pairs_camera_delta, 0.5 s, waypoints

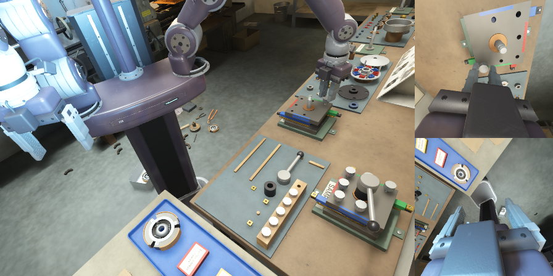R -297 19 478, 16 73 67, -98 20 2, 94. L 417 -149 807, 16 73 67, -46 -55 70, 26. Base. Camera 613, -16 -73 -67

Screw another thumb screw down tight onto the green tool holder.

R: position x=-1 y=+0 z=+0 rotation rx=+0.1 ry=+0.1 rz=-0.1 | L: position x=-49 y=+15 z=-80 rotation rx=-5.5 ry=-27.6 rz=-25.4 grip=+12 | base forward=+0 left=+0 turn_left=+0.0
